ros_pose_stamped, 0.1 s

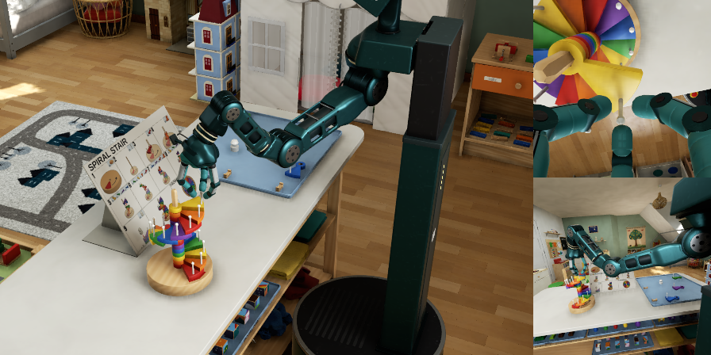R 368 513 269, 2 0 -100, -73 -69 -1, 21, tips 0 -19 152, 16 9 152, -16 9 152. Base. Camera -401 1995 1327, 31 -79 -52, -93 -37 1
pose: {position: {x: 0.3677, y: 0.5127, z: 0.2693}, orientation: {x: -0.919, y: 0.395, z: -0.011, w: 0.002}}
gripper: {position: 0.0214}
thumb: {thumb_x: 0.0000, thumb_y: -0.0192, thumb_z: 0.1522}
index: {index_x: 0.0163, index_y: 0.0094, index_z: 0.1525}
middle: {middle_x: -0.0164, middle_y: 0.0095, middle_z: 0.1525}
base: {forward: 0.0000, left: 0.0000, turn_left: 0.000}

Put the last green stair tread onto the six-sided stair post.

pose: {position: {x: 0.3624, y: 0.5053, z: 0.2945}, orientation: {x: -0.917, y: 0.399, z: -0.012, w: 0.001}}
gripper: {position: 0.0209}
thumb: {thumb_x: 0.0000, thumb_y: -0.0192, thumb_z: 0.1529}
index: {index_x: 0.0158, index_y: 0.0089, index_z: 0.1520}
middle: {middle_x: -0.0161, middle_y: 0.0097, middle_z: 0.1525}
